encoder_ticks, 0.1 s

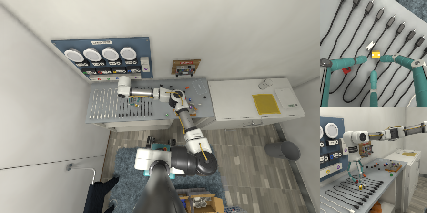R joints 82 -15 -88 78 81 -95 -8, 481 280 71, -6 -5 -100, -19 98 -4, 32, tips 0 -23 199, 19 11 200, -19 12 200. Torso joints 339. Base. Camera 108 13 1040, 34 3 -94, 10 -99 0
2979,1876,1050,2938,2967,963,1961,32,0,-23,199,19,11,200,-19,12,200,339,0,0,2048

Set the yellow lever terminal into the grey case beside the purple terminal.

2975,1866,1047,2924,2963,971,1950,32,0,-23,199,19,11,200,-20,12,200,339,0,0,2048
